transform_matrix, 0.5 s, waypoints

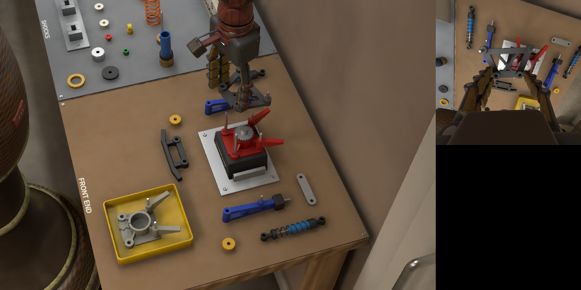R 655 32 169, 0 0 -100, 69 -73 0, 69. Camera 738 -822 1191, -7 57 -82, 99 15 2
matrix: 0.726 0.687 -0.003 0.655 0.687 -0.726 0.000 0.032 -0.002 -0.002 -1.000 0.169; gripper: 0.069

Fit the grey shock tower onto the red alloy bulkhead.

matrix: 0.893 0.449 0.000 0.713 0.449 -0.893 -0.001 0.008 0.000 0.001 -1.000 0.146; gripper: 0.061
